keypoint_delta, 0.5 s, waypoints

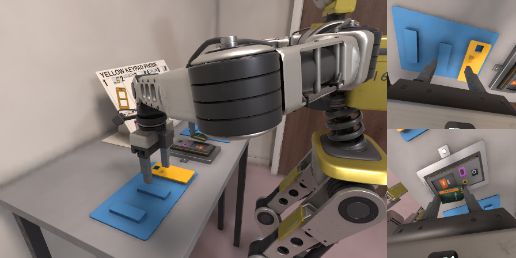R 18 304 673, 2 100 4, -82 0 57, 55. L -99 310 467, 0 100 0, 43 0 90, 66. Base. Camera 362, -1 39 92, 100 2 0

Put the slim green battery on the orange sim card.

R498515481492499505497500475 L501499502499502497499500497 B499500500
